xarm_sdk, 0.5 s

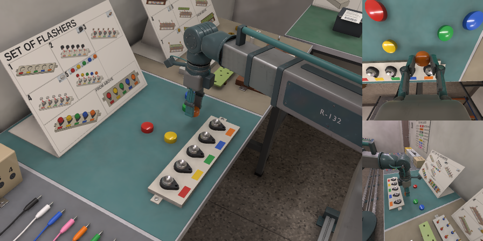R 607 -193 65, 0 0 -100, 0 -100 0, 36. Camera 213 649 771, 35 -69 -63, -86 -50 6
arm.set_servo_cartesian([606.7, -192.9, 64.5, -179.9, -0.1, -0.2])
arm.set_gripper_position(320)

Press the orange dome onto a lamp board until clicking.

arm.set_servo_cartesian([538.2, -212.6, 60.8, -180.0, 0.1, -0.2])
arm.set_gripper_position(231)
